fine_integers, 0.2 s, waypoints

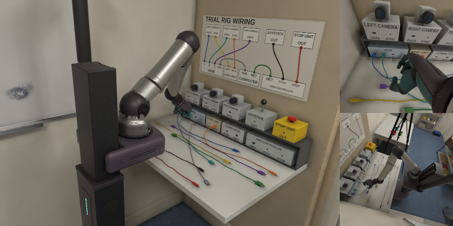R 564 284 105, 16 48 -86, 95 -31 0, 15, tips 17 25 106, 17 68 108, 7 44 74, -10 40 66, -22 39 60. Base. Camera -447 -806 683, 60 71 -36, 77 -64 4
56374,28405,10504,-22387,-16258,-6118,1538,1743,2546,10630,1731,6811,10772,667,4357,7398,-962,4034,6566,-2170,3891,5990,0,0,0

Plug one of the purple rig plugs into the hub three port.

54230,29413,4560,-19206,-19093,-5338,1515,1745,2528,10630,1733,6816,10768,668,4344,7343,-965,4047,6568,-2156,3890,5995,6,6,-3
